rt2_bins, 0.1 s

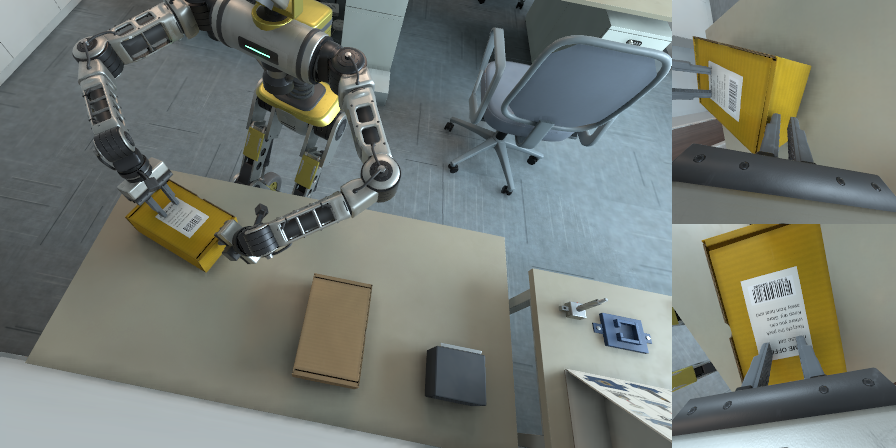R 501 -40 97, 2 31 -95, 100 -1 1, 34. L 503 143 74, 2 -62 -78, 1 78 -62, 12. Base. Camera 727 512 916, -45 -16 -88, -49 87 9

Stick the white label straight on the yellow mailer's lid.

0 128 134 128 128 128 128 174 128 128 128 128 128 128 227 128 128 128
